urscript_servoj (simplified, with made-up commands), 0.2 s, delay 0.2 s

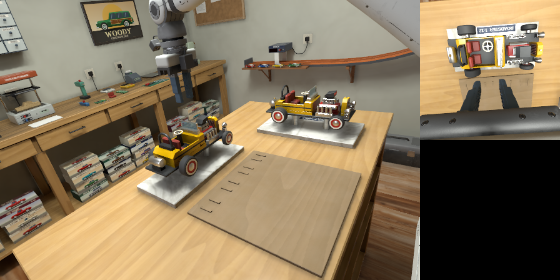R joints 6 43 61 0 77 -7, 724 -67 269, 0 0 -100, 1 -100 0, 32. Torso joints 543. Camera 213 403 451, 62 -66 -43, -77 -62 -15
servoj([0.1019, 0.7442, 1.0611, 0.0045, 1.3369, -0.1169])
rq_move(181)
set_torso([0.543])

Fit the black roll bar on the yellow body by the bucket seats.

servoj([0.1288, 0.7227, 1.0979, 0.0029, 1.3266, -0.1442])
rq_move(57)
